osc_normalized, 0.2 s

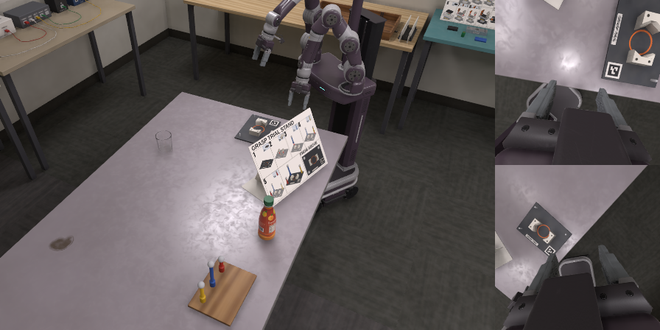R 442 -139 316, 34 0 -94, -2 -100 0, 74. L 323 80 125, 25 19 -95, 60 -80 0, 74. Base. Camera 1456 1562 1341, -36 -65 -67, -88 48 1

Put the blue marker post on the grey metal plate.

[-0.004, 0.007, 0.003, 0.000, 0.000, 0.000, -0.58, -0.003, 0.006, 0.001, 0.000, 0.000, 0.000, -0.58, -0.047, 0.163, 0.000]
